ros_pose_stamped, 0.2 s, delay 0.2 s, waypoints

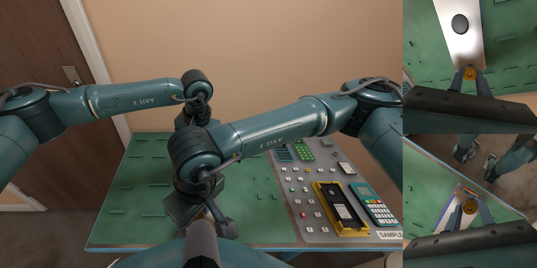R 267 9 112, 0 -1 -100, -71 70 -1, 37. L 453 9 113, 0 -1 -100, 40 92 -1, 27. Base. Head 0 43. Camera 112 0 502, 73 0 -68, 0 -100 0
right_pose: {position: {x: 0.2675, y: 0.0094, z: 0.1119}, orientation: {x: -0.386, y: 0.923, z: -0.003, w: 0.001}}
right_gripper: {position: 0.0371}
left_pose: {position: {x: 0.4526, y: 0.0091, z: 0.1132}, orientation: {x: 0.205, y: 0.979, z: -0.003, w: 0.003}}
left_gripper: {position: 0.0272}
base: {forward: 0.0000, left: 0.0000, turn_left: 0.000}
head: {pan: -0.001, tilt: 0.751}

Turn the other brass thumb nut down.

right_pose: {position: {x: 0.2671, y: 0.0100, z: 0.1113}, orientation: {x: -0.623, y: 0.782, z: -0.002, w: -0.001}}
right_gripper: {position: 0.0171}
left_pose: {position: {x: 0.4526, y: 0.0093, z: 0.1134}, orientation: {x: 0.465, y: 0.885, z: -0.001, w: 0.006}}
left_gripper: {position: 0.0371}
base: {forward: -0.0002, left: 0.0000, turn_left: 0.000}
head: {pan: -0.013, tilt: 0.752}
